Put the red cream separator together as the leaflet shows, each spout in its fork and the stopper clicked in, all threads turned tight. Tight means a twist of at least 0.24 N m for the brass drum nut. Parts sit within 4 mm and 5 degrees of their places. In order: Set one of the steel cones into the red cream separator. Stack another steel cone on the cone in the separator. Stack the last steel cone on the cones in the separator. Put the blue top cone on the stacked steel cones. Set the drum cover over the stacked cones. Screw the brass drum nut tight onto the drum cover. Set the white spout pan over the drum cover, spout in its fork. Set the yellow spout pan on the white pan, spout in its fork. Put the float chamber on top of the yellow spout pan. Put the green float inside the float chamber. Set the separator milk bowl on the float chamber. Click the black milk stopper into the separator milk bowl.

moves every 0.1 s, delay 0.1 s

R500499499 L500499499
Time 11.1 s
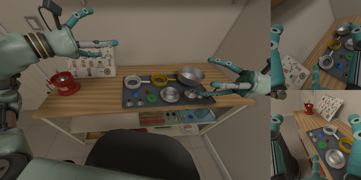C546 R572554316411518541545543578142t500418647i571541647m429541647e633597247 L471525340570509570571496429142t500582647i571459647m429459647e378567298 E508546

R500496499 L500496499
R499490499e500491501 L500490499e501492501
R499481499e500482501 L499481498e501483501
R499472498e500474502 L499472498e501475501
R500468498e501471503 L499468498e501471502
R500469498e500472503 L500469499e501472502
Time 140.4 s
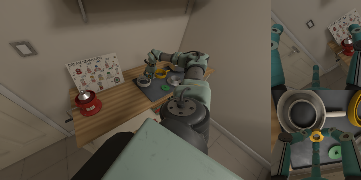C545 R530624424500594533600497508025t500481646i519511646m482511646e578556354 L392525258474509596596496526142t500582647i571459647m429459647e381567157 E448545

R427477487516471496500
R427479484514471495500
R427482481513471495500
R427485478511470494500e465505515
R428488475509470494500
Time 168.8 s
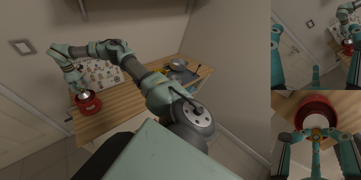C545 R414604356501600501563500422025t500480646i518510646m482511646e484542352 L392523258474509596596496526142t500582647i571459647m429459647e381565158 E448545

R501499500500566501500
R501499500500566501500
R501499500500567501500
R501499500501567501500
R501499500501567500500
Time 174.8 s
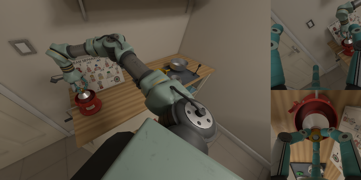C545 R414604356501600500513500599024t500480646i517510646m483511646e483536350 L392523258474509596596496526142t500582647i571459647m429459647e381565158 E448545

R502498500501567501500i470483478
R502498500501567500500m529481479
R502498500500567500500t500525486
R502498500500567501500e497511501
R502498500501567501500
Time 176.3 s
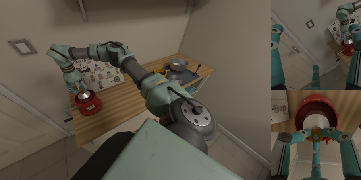C545 R414604356501600501498501400024t500480646i517510646m483511646e484544352 L392523258474509596596496526142t500582647i571459647m429459647e381566158 E448545

R501498500500567500500
R501498500501567500500
R501498500501567501500
R501498500501567501500
R501498500501567501500
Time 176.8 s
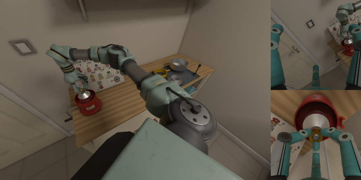C545 R414605356501600501414501449024t500480646i518510646m483511646e484548352 L392523258474509596596496526142t500582647i571459647m429459647e381566158 E448545

R501498500500563501500
R501498500500545500500
Ri466488478m524477480
Ri464490477m521474480
Ri465492478m521472479
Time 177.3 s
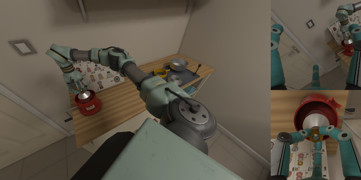C545 R414605356501600500400501506024t500480646i519505645m486515645e483550352 L392523258474509596596496526142t500582647i571459647m429459647e381566158 E448545

hold
R501498501500504501500i465494479m522471479
R501498501501520501500i465495479m522470478
R501498501501535501500
R501498502501532501500t501525486i465497479m521468478
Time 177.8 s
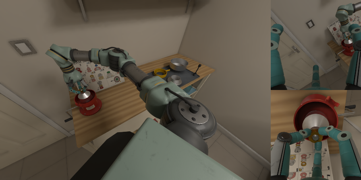C545 R414605356501600501403501524024t500480646i518503645m486516645e483551352 L392523258474509596596496526142t500582647i571459647m429459647e381566158 E448545

R502498502500519501500
Rt501526486i465501480m519464477
Rt501525486i464502480m518463477
Rt501525486i464503480m518462477
Rt501520490i471501486m516469483
R502497502t500507498i491499497m507490496
Rt500499500i501500500m499500500
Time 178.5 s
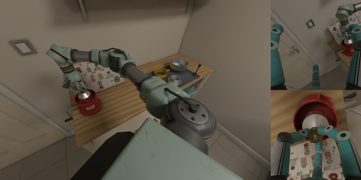C545 R414605356501600501408500539025t500479646i519502645m487518645e484552352 L392523258474509596596496526142t500582647i571459647m429459647e381566158 E448545

Rt500498500i501502500m498501500
R502498501500501500500t500497499i501503499m496501500
Rt500497499i501503499m496501500
Rt500489500i510510500m487502501
Rt500481500i518519500m480505501
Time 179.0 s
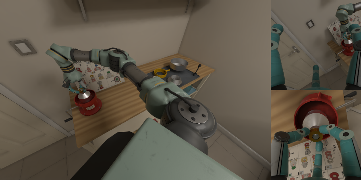C545 R414604356501600501408500540037t500473646i525506645m481520646e484552352 L392523258474509596596496526142t500582647i571459647m429459647e381566158 E448545

Rt500476500i522520501m475508501
Rt500474500i522518501m474510500
Rt500474500i521514501m474512500
Rt500474500i522514500m475512500
Rt500477500i520512500m479511500
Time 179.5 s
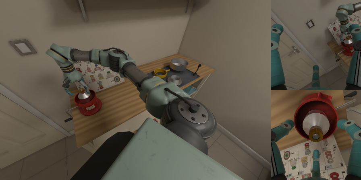C545 R414604356501600501408501540119t500432647i558533647m442534647e484552352 L392523258474509596596496526142t500582647i571459647m429459647e381566158 E448545

Rt500487500
Rt500494499
Rt500499500
hold
hold
